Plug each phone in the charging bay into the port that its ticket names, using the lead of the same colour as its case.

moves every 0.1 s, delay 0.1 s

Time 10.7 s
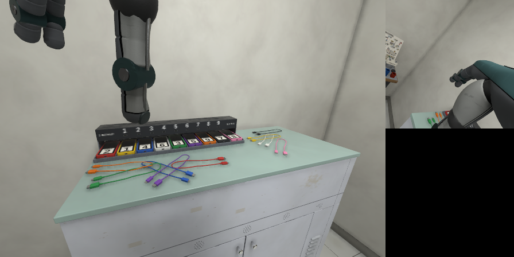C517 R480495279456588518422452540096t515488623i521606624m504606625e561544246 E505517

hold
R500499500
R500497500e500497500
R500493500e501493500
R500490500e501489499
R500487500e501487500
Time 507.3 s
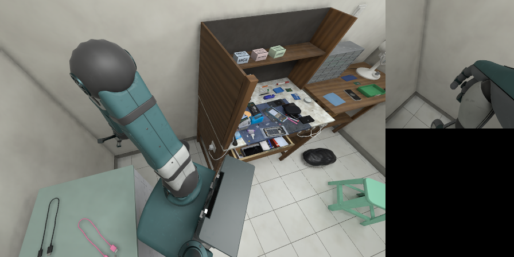C555 R400663348465592484460500592043t515508618i515587619m506543574e463536307 E434555

hold
hold
B500500500 E501500
E512500
E532500
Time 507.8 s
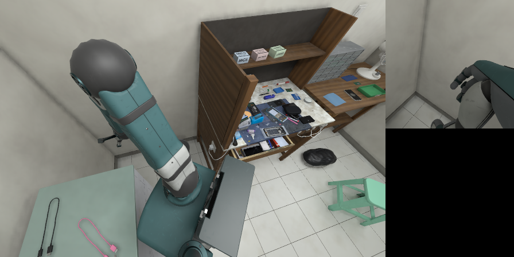C555 R401663349465592485461500592043t515508618i515587619m506543574e463536308 E435555

E559500
E587500
E612500
E634500
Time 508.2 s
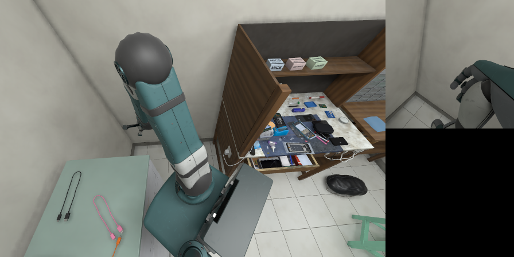C555 R442663374462592496491500600043t515508618i515587619m506543574e488536315 E453555

E652500
E666500
E675500
E678500
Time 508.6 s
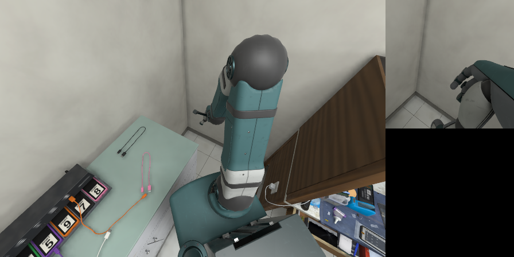C555 R544663379468592521556500583043t515508618i515587619m506543574e543536304 E492555

E674500
E666500
E652500
E635500
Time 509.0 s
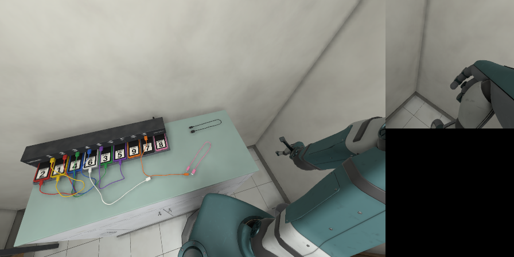C555 R630663313490592537597500525043t515508618i515587619m506543574e580536258 E533555

E612500
E586500
E557500
hold
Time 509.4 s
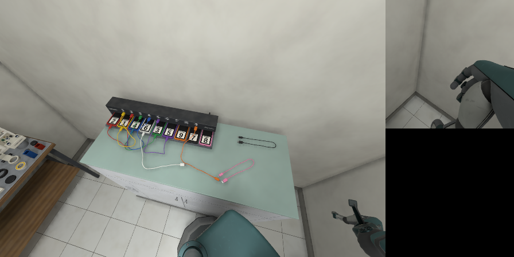C555 R651663253506592538599500483043t515508618i515587619m506543574e583536223 E557555

hold
hold
hold
hold
hold
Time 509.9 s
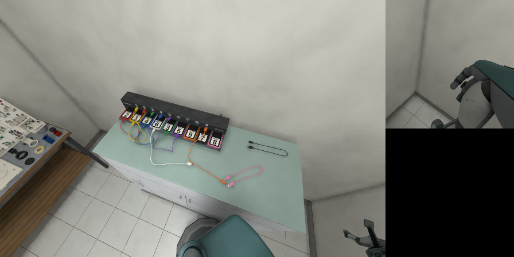C555 R652663246508592537598500479043t515508618i515587619m506543574e582536219 E560555

hold
R492502513500496500500
R482504527500492501500
R474505540500489501500
R468505548500486501500
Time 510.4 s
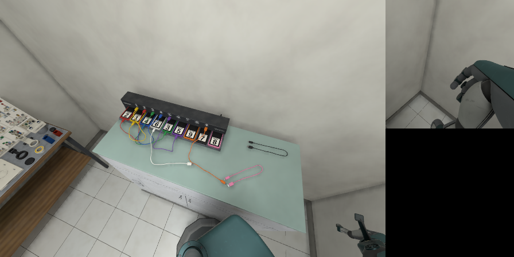C555 R646665255503592538599501489043t515508618i515587619m506543574e581536223 E560555

R465506553500484502500
R464506554500484502500
R462505554501484502500
R460504553501484501500
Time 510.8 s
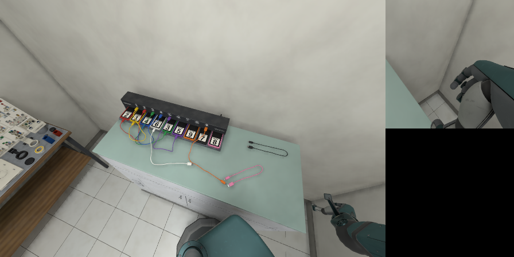C555 R631667276493593537599503512043t515508618i515587619m506543574e579537231 E560555

R456504550501483501500
R453504548500483501500
R450504543500484502500
R446504539500484502500
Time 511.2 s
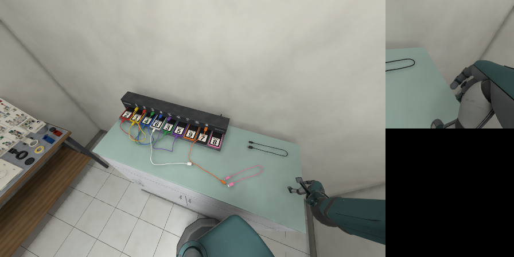C555 R612669295483593533594505535043t515508618i515587619m506543574e574538240 E560555

R443504535500483501500
R441504531501483501500
R439504527501484501500
R437504523500483502500
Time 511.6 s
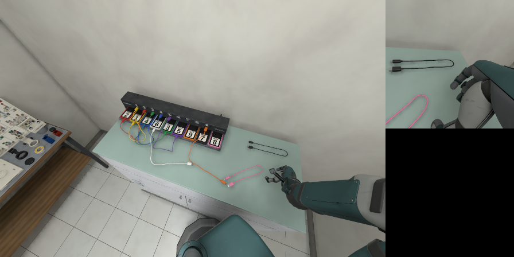C555 R589671307475592528583505556043t515508618i515587619m506543574e567539247 E560555

R435504519499483502500
R435504517500483502500
R435504516500483501500
R434504515500483501500
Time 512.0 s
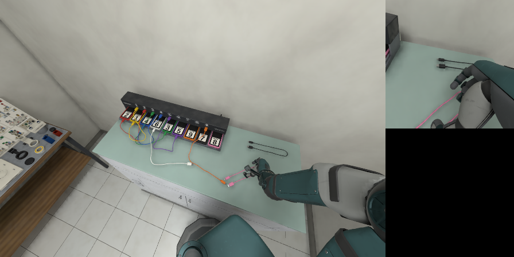C555 R563673314468593520566507574043t515508618i515587619m506543574e557540252 E560555

R434504511499483502500
R434505507499484502500
R433505501499484501500
R433505497499484501500
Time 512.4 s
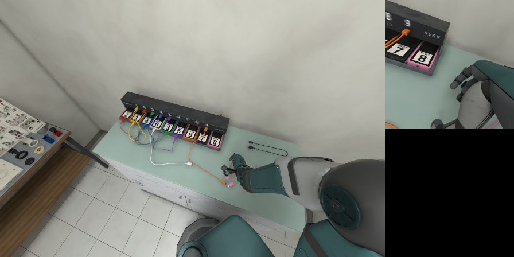C555 R537675317463592510547509588043t515508618i515587619m506543574e547542256 E560555

R434506499499484501500
R436506504499485501500
R447505507499489501500
R461503506499492501500
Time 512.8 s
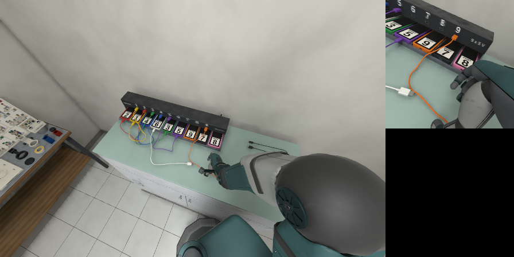C555 R513677318462592501528511595043t515508618i515587619m506543574e536544259 E560555

R477501504
hold
hold
R499500499
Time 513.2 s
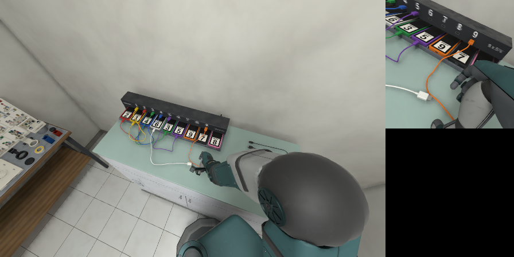C555 R507678319461592499524512596043t515508618i515587619m506543574e533545259 E560555

hold
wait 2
R500499499
hold
hold
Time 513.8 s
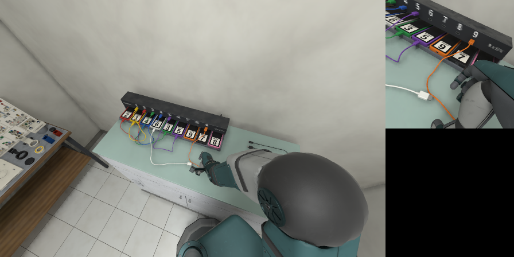C555 R507678318461592499524512596043t515508618i515587619m506543574e533545259 E560555

hold
R490507502500497500500
R480514504500495499500
R472520505500493499500
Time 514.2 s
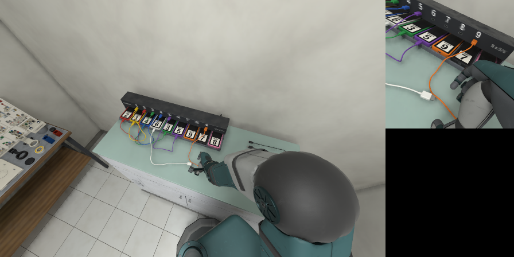C555 R503681319461592497521512597043t515508618i515587619m506543574e530548262 E560555

R471523506500492499500
R479523503500494499500
R490520501
R498515500
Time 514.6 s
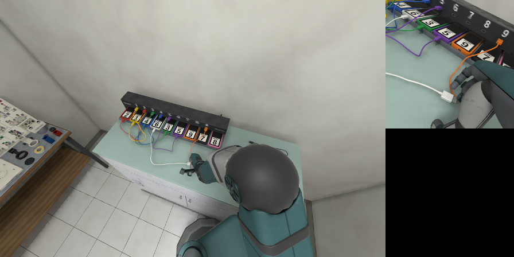C555 R495690321463593494513512598043t515508618i515587619m506543574e525556268 E560555

R500511499t500502497i500497496
R499507496t500503500i500496500
R498507493501500501500t501509499i501491500m500500497
R498508490502499501500t501515497i501484498
